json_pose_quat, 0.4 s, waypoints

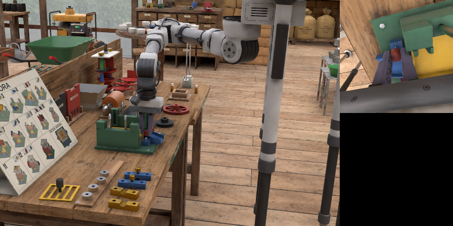R 539 154 867, 0 0 -100, 100 0 0, 17. Base. Camera 191 1586 1399, 17 -94 -30, -98 -19 2
{"arm": {"position": [0.539, 0.154, 0.867], "rotation": [0.001, 0.707, 0.707, -0.002], "gripper": 0.017}, "base": [0.000, 0.000, 0.000]}

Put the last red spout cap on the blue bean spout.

{"arm": {"position": [0.540, 0.153, 0.856], "rotation": [0.000, 0.707, 0.707, 0.002], "gripper": 0.000}}
